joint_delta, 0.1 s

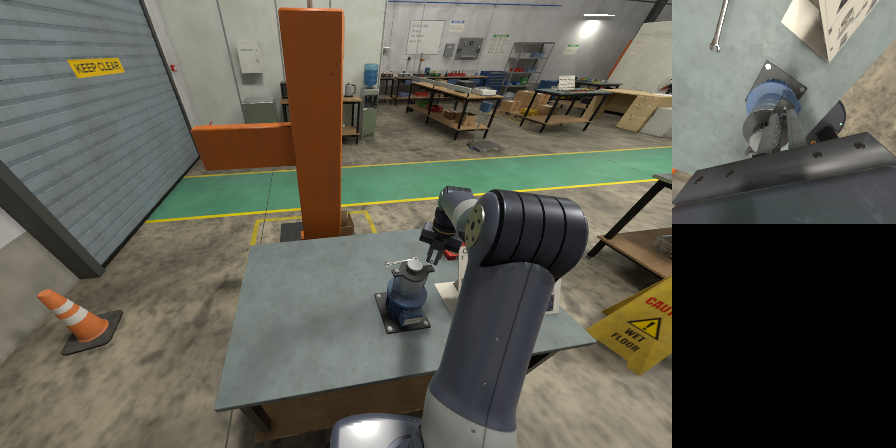R joints 13 37 71 0 72 -166, 553 -115 1044, 0 0 -100, -46 -89 0, 12. Torso joints 541. Base. Camera 28 160 1580, 79 6 -61, 8 -100 0

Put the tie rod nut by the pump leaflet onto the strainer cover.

R500498504501494499488 B500500500
